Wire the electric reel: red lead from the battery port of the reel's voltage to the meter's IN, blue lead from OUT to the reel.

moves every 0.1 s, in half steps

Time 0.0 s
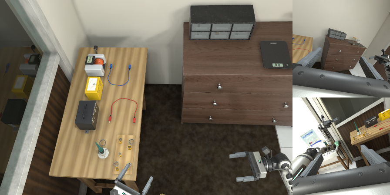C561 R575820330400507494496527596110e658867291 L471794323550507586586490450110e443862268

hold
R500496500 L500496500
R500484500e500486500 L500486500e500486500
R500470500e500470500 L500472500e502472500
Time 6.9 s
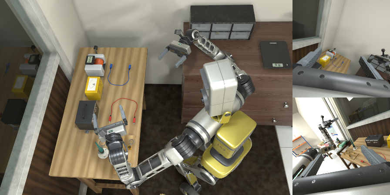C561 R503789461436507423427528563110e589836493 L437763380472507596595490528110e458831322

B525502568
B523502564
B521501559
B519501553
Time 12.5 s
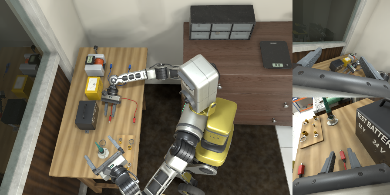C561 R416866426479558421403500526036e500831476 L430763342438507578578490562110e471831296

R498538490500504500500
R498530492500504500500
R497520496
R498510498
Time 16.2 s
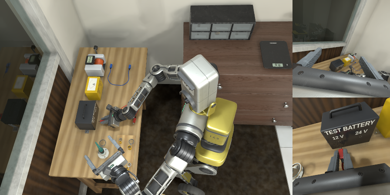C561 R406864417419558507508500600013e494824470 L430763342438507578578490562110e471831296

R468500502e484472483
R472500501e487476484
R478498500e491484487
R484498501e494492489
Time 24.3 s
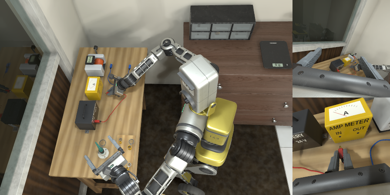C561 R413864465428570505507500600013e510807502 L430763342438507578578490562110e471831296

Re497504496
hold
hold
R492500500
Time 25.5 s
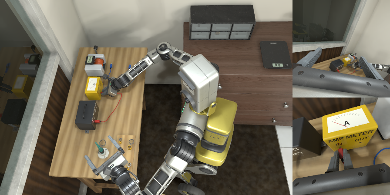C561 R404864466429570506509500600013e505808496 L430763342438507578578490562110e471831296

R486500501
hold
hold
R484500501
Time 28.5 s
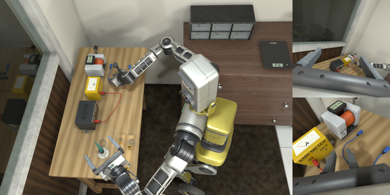C561 R419854487441565547563500578030e509803501 L430763342438507578578490562110e471831297

R560512578505568503500
R560516576505568503500
R561522574506566501500
R563526571506564499500e488506488
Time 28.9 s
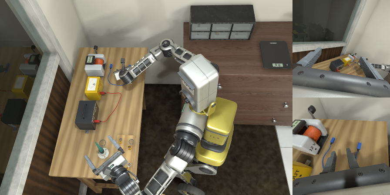C561 R434857506475562575595500531030e509807500 L430763342438507578578490562110e471831297

R555524563506558499500e489502488
R544518550504548501500e488506488
R533516532502532502500e497508494
R518508519502518500500
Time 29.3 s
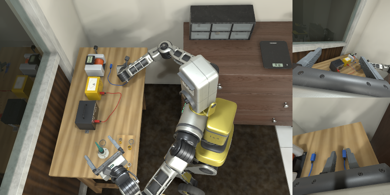C561 R444862516502559580600500498030e507809498 L430763342438507578578490562110e471831296

R508504509
R502502502500502500500
hold
hold
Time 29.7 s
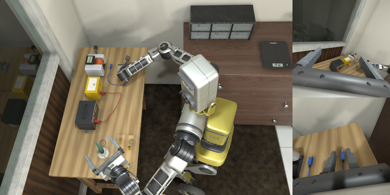C561 R445862518506559581600500492030e507809498 L430763342438507578578490562110e471831296

R498510502
R499520506500502500500
R498534511500504500500
R498540513500506500500
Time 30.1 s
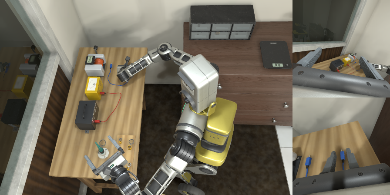C561 R445867519507559580600500490030e506811497 L430763342438507578578490562110e471831296

R500538510
R500528508500502500500
R499518504
R498510502
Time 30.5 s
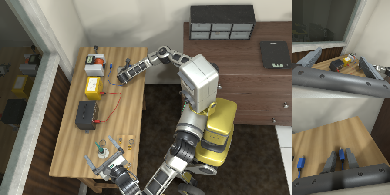C561 R445873521510559580599500488030e505815494 L430763342438507578578490562110e471831296

hold
hold
R500500500500500500470
hold
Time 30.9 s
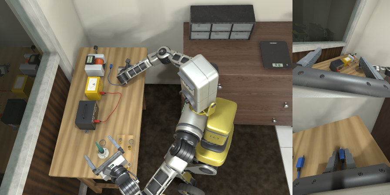C561 R445874521510559580599500488013e505815494 L430763342438507578578490562110e471831296

hold
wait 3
R500494500
R500488500
R500476500
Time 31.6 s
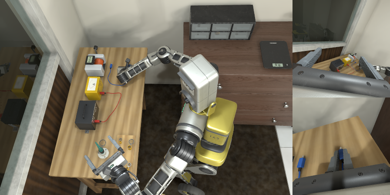C561 R445872521509559580599500488013e505815495 L430763342438507578578490562110e471831296

R500464500
R500452500500496500500
R500440500500492500500
R498428500500486500500
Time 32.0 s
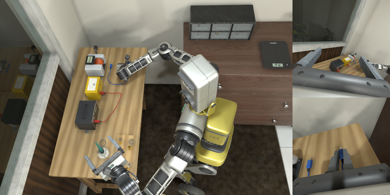C561 R445862521507559580600500491013e507809498 L430763342438507578578490562110e471831296

R496416501500480500500
R494406501500474500500
R492402500500466500500
R492400500500458498500
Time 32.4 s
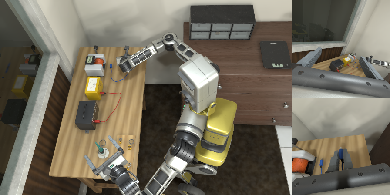C561 R443842521490559580599501512013e514798506 L430763342438507578578490562110e471831296

R492398500500452498500
R489398496500446500500
R487398494500442500500e569454531
R489398494498442498500
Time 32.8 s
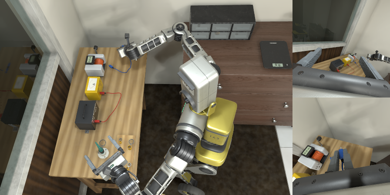C561 R441819521460559570587500550013e528787514 L430763342438507578578490562110e471831296

R490398492498442498500
R492400489498442498500
R491400485500442498500
R491400483500446498500
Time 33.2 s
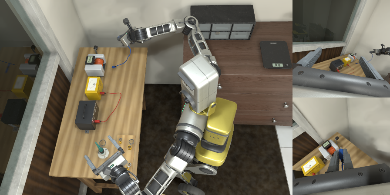C561 R440799519437561549561500579013e541782517 L430763342438507578578490562110e471831296

R489404484500448498500
R481412485500454498500
R471420485500460500500e474468483
R458432484500468500500
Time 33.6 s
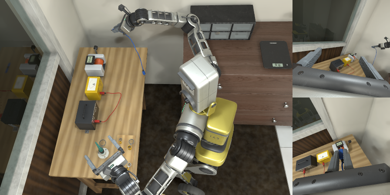C561 R435777515424562519525500597013e539777515 L430763342438507578578490562110e471831296

R451442481500474502500
R449458477501482504500
R450474473501488506500
R451494469502492508500
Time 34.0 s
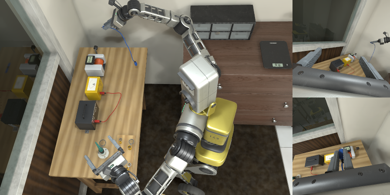C561 R424767510420560507510501600013e529772509 L430763342438507578578490562110e471831296

R457512466
R469528465501500506500
R481544467
R500560469
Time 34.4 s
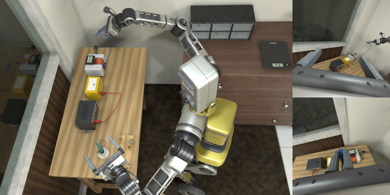C561 R417773502418557507508500600013e525775508 L430763342438507578578490562110e471831296

R512572469
R519582474
R522590479
R526594485
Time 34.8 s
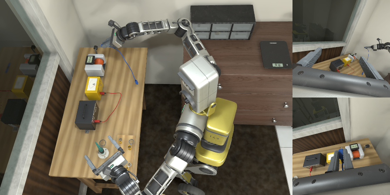C561 R421790496418557507509500600013e531782513 L430763342438507578578490562110e471831296

R524596487e530532521
R522596486
R517596484500500498500
R511598482
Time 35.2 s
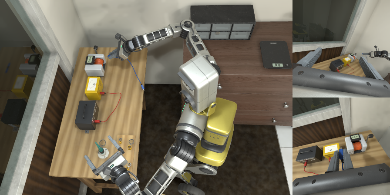C561 R425812493418557507509500600013e536790517 L430763342438507578578490562110e471831296

R504596479500500498500
R497594476
R489592474e476534492
R481592475e471536487
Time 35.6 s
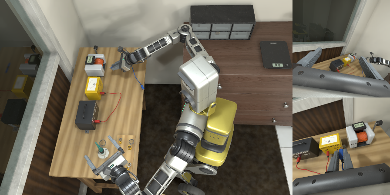C561 R425833488419558507509500600013e534799517 L430763342438507578578490562110e471831296

R477592478500500498500e469538486
R473586479
R472576481
R474568483
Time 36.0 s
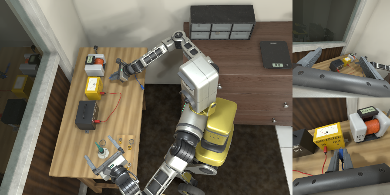C561 R419852483419558507508500600013e526808513 L430763342438507578578490562110e471831296

R475556487
R480544490
R484534491
R489522494e488508490
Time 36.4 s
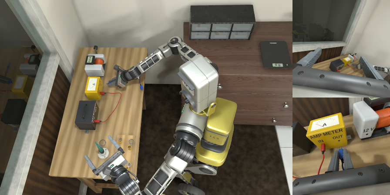C561 R414862481419558507509500600013e521814509 L430763342438507578578490562110e471831296

R495514495e489496494
R498504500e498500498
R500502500500500498500
hold
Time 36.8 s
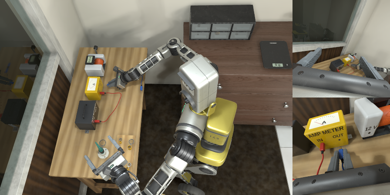C561 R413864480419559507509500600013e520814508 L430763342438507578578490562110e471831296

R500500500
R498500500
R490498502
R482498501
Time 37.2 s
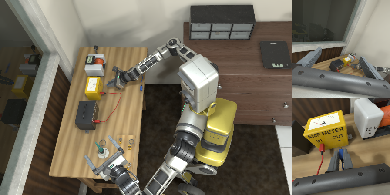C561 R412864480419559507509500600013e519814508 L430763342438507578578490562110e471831296

R472500501
R468500502
R472500501
R480500502
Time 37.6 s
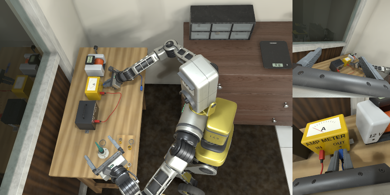C561 R406864481419559507509500600013e515814505 L430763342438507578578490562110e471831296

R484500501
R484500501
R486500501
R486500501
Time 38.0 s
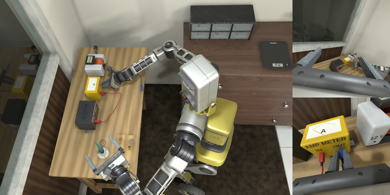C561 R404864481420560507509500600013e513814503 L430763342438507578578490562110e471831296

hold
R490500502
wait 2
R490500500
R488500500
R486500501
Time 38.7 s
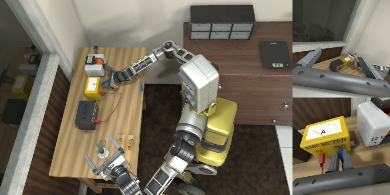C561 R404864481420560507509500600013e513814503 L430763342438507578578490562110e471831296

R484500501
hold
hold
R494500501
R502500500
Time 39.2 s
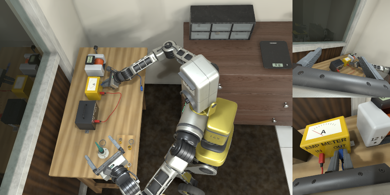C561 R404864481420560507508500600013e513814503 L430763342438507578578490562110e471831296

R502500500
hold
R502498500
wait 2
R500500500
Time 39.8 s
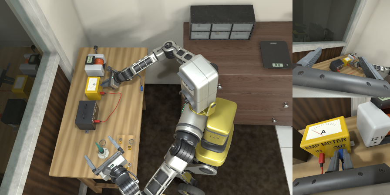C561 R404864481420559507509500600013e513814503 L430763342438507578578490562110e471831296

R500500500500500500517
hold
R500500500
hold
R500498500
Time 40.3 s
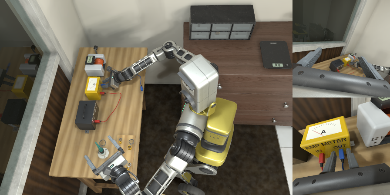C561 R404864481420559507509500600030e513814503 L430763342438507578578490562110e471831296

R504492499e501488504
R510482500500498500500
R522472500500490500503
R536468497500480498507
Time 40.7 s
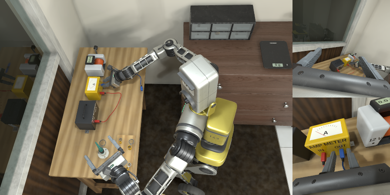C561 R406860481419559504505500600033e515811506 L430763342438507578578490562110e471831296

R554468496502466498500
R568474493502456498503
R564484494499458496500
R554492496499462496500e539454521 Le500500500
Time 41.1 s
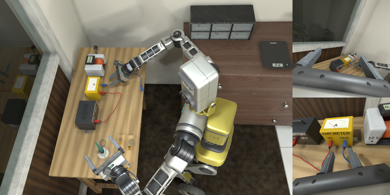C561 R419855480423561482477500597040e527802514 L430763342438507578578490562110e471831296

R548496497500464498500e536478517 Le500500500
R552498496502462498500e547522519
R562502494502456498500e551554519
R568504495502452498500e552554514
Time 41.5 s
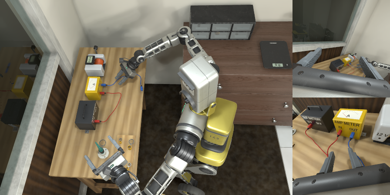C561 R431854479432562461450500587040e537804518 L430763342438507578578490562110e471831296

R578508495502446498500e545540510
R587514495502440498500e538526507
R591522497502438500500e529520504
R589524499502438500500
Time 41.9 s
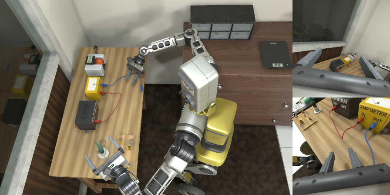C561 R450857478455564437419500558040e545811520 L430763342438507578578490562110e471831296

R579524499504446497500
R565524500504456497500
R545518501502470498500
R527512501502482500500
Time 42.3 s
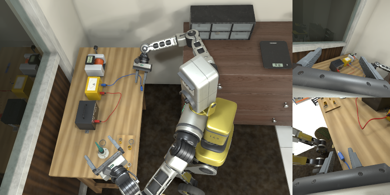C561 R464862478479565427404500528040e547813520 L430763342438507578578490562110e471831296

R512506500
R504502499
hold
hold
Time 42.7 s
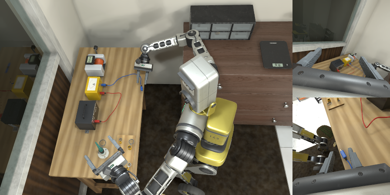C561 R466863478481566427403500525040e547813520 L430763342438507578578490562110e471831296

R497514496
R496532491
R496544489500502498500
R494548489500504500500
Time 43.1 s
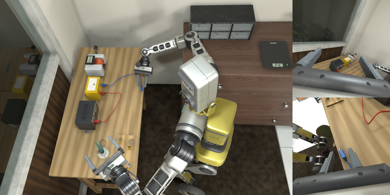C561 R465870476481566427403500526040e546815519 L430763342438507578578490562110e471831296

R496536491
R499520494
hold
R500502500
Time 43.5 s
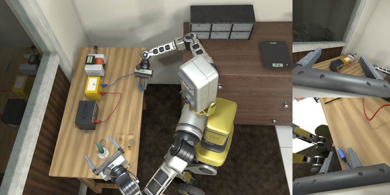C561 R465874475480566427404500527040e545818518 L430763342438507578578490562110e471831296

R500500500500500500460
hold
hold
hold
hold
